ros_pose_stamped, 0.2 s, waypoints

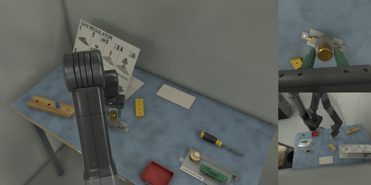R 533 -188 76, -1 0 -100, 53 85 0, 46. Base. Camera -174 10 1010, 62 -29 -73, -42 -91 0
pose: {position: {x: 0.5334, y: -0.1879, z: 0.0758}, orientation: {x: -0.276, y: -0.961, z: -0.001, w: 0.003}}
gripper: {position: 0.0464}
base: {forward: 0.0000, left: 0.0000, turn_left: 0.000}

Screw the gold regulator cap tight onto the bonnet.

pose: {position: {x: 0.5334, y: -0.1879, z: 0.0751}, orientation: {x: -0.044, y: -0.999, z: 0.000, w: 0.004}}
